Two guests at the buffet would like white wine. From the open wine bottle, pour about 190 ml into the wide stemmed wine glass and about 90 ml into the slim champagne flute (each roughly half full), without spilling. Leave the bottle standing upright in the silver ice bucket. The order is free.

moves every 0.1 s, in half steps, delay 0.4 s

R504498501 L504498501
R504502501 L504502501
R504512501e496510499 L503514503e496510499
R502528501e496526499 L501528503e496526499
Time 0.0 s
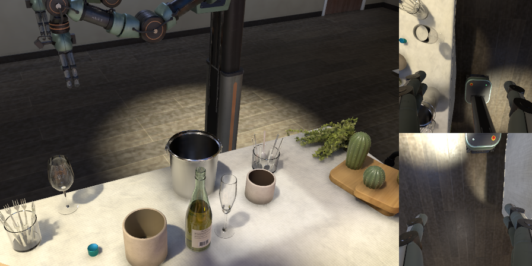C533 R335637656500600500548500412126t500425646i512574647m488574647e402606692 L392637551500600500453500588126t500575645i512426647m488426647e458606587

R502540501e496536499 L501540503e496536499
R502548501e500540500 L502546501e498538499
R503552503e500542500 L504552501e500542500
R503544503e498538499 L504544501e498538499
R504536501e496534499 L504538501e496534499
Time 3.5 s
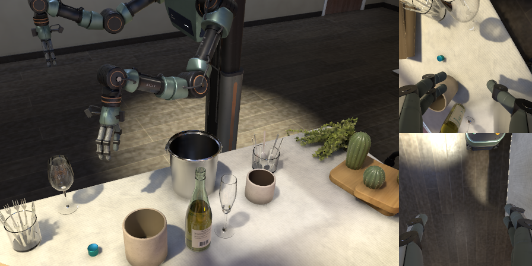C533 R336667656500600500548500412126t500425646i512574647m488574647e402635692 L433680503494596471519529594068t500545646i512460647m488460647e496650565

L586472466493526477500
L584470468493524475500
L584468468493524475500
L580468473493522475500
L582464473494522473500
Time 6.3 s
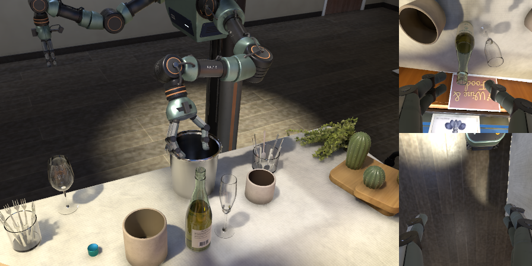C533 R336667656500600500548500412126t500425646i512574647m488574647e402635692 L498658476531582451584500554063t500541646i512461647m488461647e547621548

L519540472t500495500i500506500m500506500
L515532480t500495500i500506500m500506500
L512522487t500495500i500506500m500506500
L511514491t500494500i500506500m500506500
L505504497t500494500i500506500m500506500
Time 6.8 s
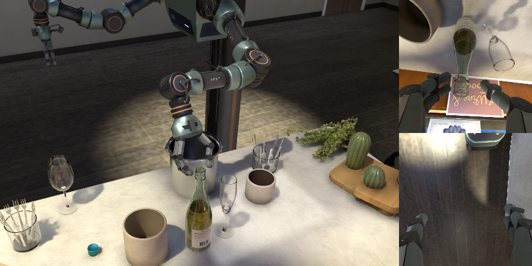C533 R336667656500600500548500412126t500425646i512574647m488574647e402635692 L502667470531582452584500554049t500534646i512467647m488467647e545626550

Lt500494500i500501500m500506500
Lt500494500m500506500
Lt500494500m500506500
Lt500494500m500501500
Lt500494500i500500499
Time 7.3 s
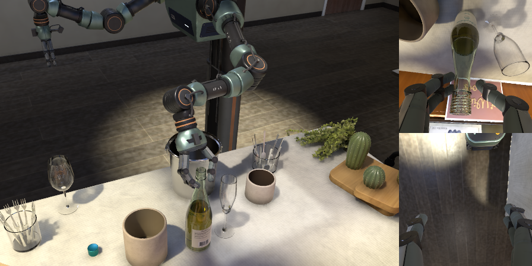C533 R336667656500600500548500412126t500425646i512574647m488574647e402635692 L505675465531582451584500554032t500525646i512475647m488477647e543630550

Lt500495500m500500499
Lt500494499
Lt500493497i500509498m500510497
Lt500485493i500517496m500517495
Lt500479489i500523493m500522492
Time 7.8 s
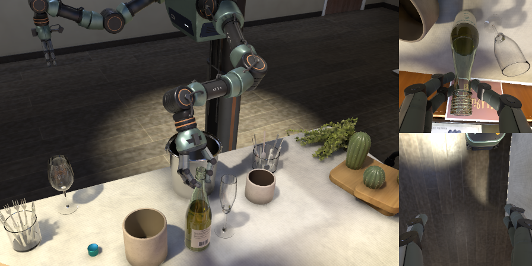C533 R336667656500600500548500412126t500425646i512574647m488574647e402635692 L505675464531582451584500554022t500516646i512474647m488480647e543630550

Li500521493
Lt500478489
Lm500518493
hold
hold
